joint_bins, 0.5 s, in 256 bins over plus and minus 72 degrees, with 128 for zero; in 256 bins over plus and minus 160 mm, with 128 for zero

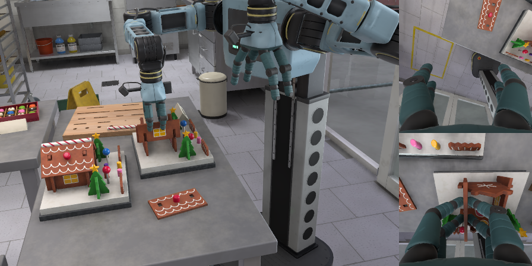R joints 89 17 -92 91 -91 88 4, 452 -6 120, 0 -1 -100, -34 -94 1, 1, tips 19 -8 130, 19 9 131, -19 9 131, -19 -8 131. L joints 108 80 -78 120 -71 114 -45, 358 328 300, 0 0 -100, 0 -100 0, 112, tips 19 66 131, 19 -66 131, -19 -66 131, -19 66 131. Torso joints 674. Base. Camera 916 945 563, -49 -77 -41, -83 56 -4

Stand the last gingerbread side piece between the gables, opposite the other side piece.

126 128 127 128 126 126 128 0 128 128 128 128 128 128 128 128 128 128 128 128 128 128 128 128 128 128 128 255 128 128 128 128 128 128 128 128 128 128 128 128 128 128 128 128
